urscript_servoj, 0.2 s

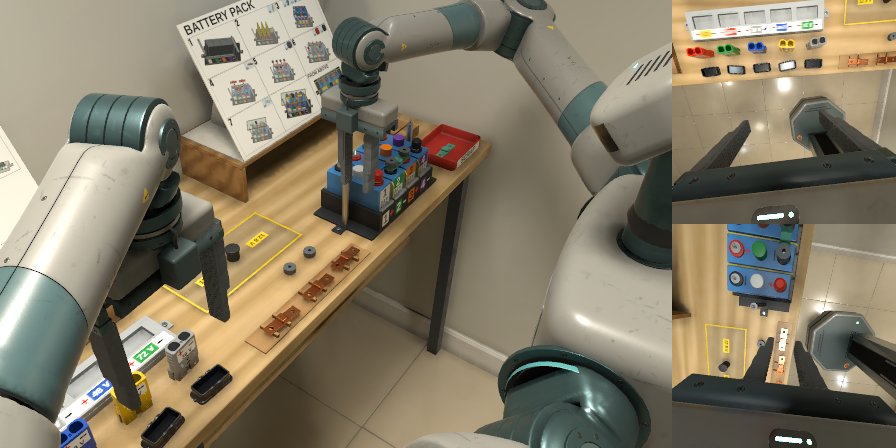R joints 107 49 -93 114 -76 94 -19, 534 -247 173, -1 -1 -100, -100 8 0, 38. L joints 124 56 -92 120 -60 102 -113, 451 287 292, 0 0 -100, 0 -100 0, 128. Torso joints 618. Base. Camera 81 565 803, 41 -67 -62, -85 -53 0
servoj([1.8707, 0.8470, -1.6314, 1.9952, -1.3227, 1.6444, -0.3388]) # right
rq_move(180) # right
servoj([2.1664, 0.9721, -1.6120, 2.0873, -1.0509, 1.7884, -1.9746]) # left
rq_move(0) # left
set_torso([0.618])
set_base([0.000, 0.000, 0.0000])

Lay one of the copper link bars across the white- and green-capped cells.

servoj([1.7993, 0.7762, -1.6522, 2.0251, -1.3875, 1.5679, -0.2479]) # right
servoj([2.1668, 0.9716, -1.6115, 2.0871, -1.0500, 1.7881, -1.9741]) # left
